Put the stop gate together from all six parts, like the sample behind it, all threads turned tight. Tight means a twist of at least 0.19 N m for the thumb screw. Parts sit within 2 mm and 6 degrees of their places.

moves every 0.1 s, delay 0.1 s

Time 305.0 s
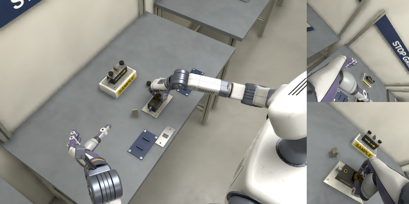C555 R505780457499600500416499554013t517526606i518564608m506545563r490542557l478541552e608739429 L454683354514525596592461496096t515512623i521394624m504394625r487393622l472396602e485725255

hold
hold
hold
Rt499501500i500497499
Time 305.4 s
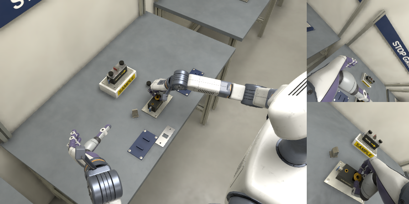C555 R505781456499600500416499554013t518526606i518564608m506545563r490542557l478541552e608739429 L454683354514525596592461496096t515512623i521394624m504394625r487393622l472396602e485725255

Rt499500500i500499500
Rt500498500i500502500
Rt500496500i500505500
R500500501t500494501i500506500
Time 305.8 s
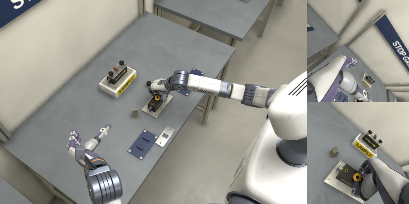C555 R505781457499600500416499554014t517525607i518564608m506545563r490542557l478541552e608739429 L454683354514525596592461496096t515512623i521394624m504394625r487393622l472396602e485725255

Rt499498500i499506500m500499504r500499502l500499502
Rm500499507r500499504l500499503
Rm500499507l500499503
R500498500m500500506r500498504l501498503
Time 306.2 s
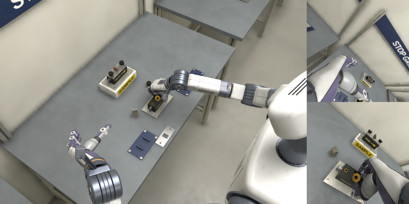C555 R505781457499600500416499554021t517522607i517571608m506544567r490541559l478540553e608739429 L454683354514525596592461496096t515512623i521394624m504394625r487393622l472396602e485725255

R500495500m500500504r500499505l501499504
R500489500
R500484500r500501503l500501503
R500483500m500500501r500500502l500500502
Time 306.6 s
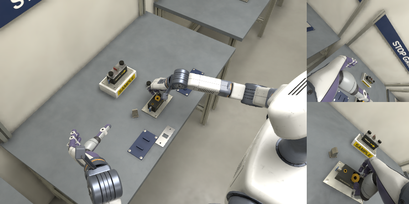C555 R505779457499600500416499554020t516522607i517572608m506543573r490540564l479539558e608739430 L454683354514525596592461496096t515512623i521394624m504394625r487393622l472396602e485725255

R500486500r500500501
R500492500
hold
R500499500
